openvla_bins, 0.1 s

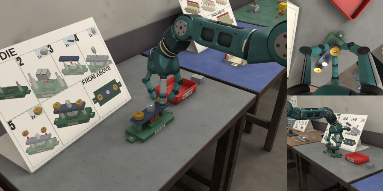R 56 7 902, 0 86 52, 84 28 -47, 41, tips 0 -29 153, 25 14 152, -25 14 152. Base. Camera 549, 0 -86 -52

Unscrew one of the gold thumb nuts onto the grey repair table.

128 128 128 128 128 128 63 128 132 129 125 126 128 131 126 128 128 128 128
